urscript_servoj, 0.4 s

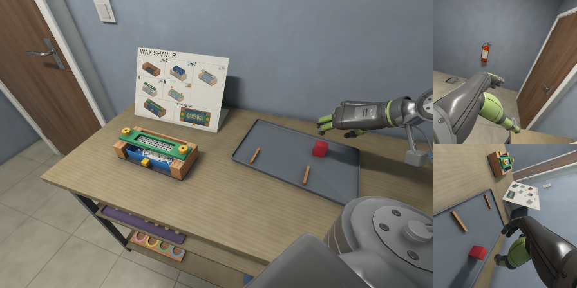R joints 84 137 -83 119 115 -45 -73, 237 -573 165, 34 -44 -83, 81 58 2, 51, tips 15 14 124, 24 79 125, 6 80 126, -10 40 66, -21 39 59. L joints 127 60 -73 121 61 -98 123, 460 258 494, 78 -35 -52, -50 -84 -20, 96, tips 15 12 123, 21 -106 124, 4 -106 125, -13 -107 122, -28 -104 102. Torso joints 364. Base. Head -35 43. Camera 87 -47 518, 60 -41 -69, -57 -82 0
servoj([1.4733, 2.3962, -1.4430, 2.0780, 1.9998, -0.7794, -1.2676]) # right
rq_move(121) # right
set_thumb([0.015, 0.014, 0.124]) # right
set_index([0.024, 0.079, 0.125]) # right
set_middle([0.006, 0.080, 0.126]) # right
set_ring([-0.010, 0.040, 0.066]) # right
set_little([-0.021, 0.039, 0.059]) # right
servoj([2.2197, 1.0497, -1.2824, 2.1107, 1.0721, -1.7073, 2.1536]) # left
rq_move(0) # left
set_thumb([0.015, 0.012, 0.123]) # left
set_index([0.021, -0.106, 0.124]) # left
set_middle([0.004, -0.106, 0.125]) # left
set_ring([-0.013, -0.107, 0.122]) # left
set_little([-0.028, -0.104, 0.102]) # left
set_torso([0.364])
set_base([0.000, 0.000, 0.0000])
set_head([-0.6058, 0.7578])

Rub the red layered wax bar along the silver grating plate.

servoj([1.4722, 2.3999, -1.4337, 2.0828, 2.0047, -0.7866, -1.2629]) # right
rq_move(120) # right
set_thumb([0.015, 0.013, 0.124]) # right
set_middle([0.006, 0.081, 0.126]) # right
set_base([0.000, 0.000, -0.0001])
